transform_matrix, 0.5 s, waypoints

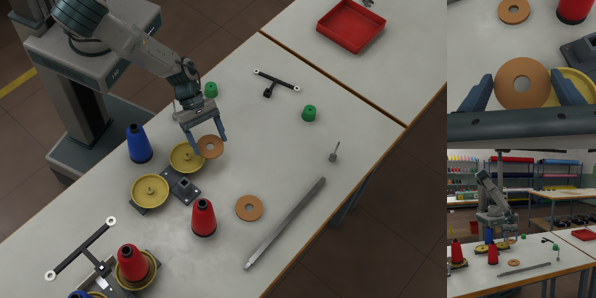R 547 -144 83, 59 -36 -72, -53 -85 -1, 79. Base. Camera 911 -770 1264, -23 46 -86, 89 46 0
matrix: 0.608 -0.526 0.595 0.547 -0.385 -0.851 -0.358 -0.144 0.694 -0.012 -0.720 0.083; gripper: 0.079
base: 0.000 0.000 0.000

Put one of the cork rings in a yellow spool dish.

matrix: 0.574 -0.597 0.560 0.494 -0.436 -0.802 -0.408 -0.188 0.693 -0.009 -0.721 0.079; gripper: 0.069
